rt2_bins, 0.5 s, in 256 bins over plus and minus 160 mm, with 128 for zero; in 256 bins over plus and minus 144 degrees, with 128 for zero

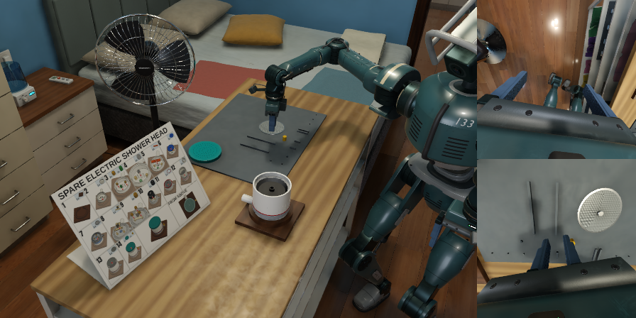R 282 -533 891, 1 -1 -100, -76 -65 0, 26. L 436 276 1037, 1 0 -100, 22 -98 0, 110. Base. Camera 1212 490 1802, -48 -63 -61, -80 60 0

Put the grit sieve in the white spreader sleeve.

0 79 72 100 128 128 128 194 128 128 128 128 128 128 0 128 128 128
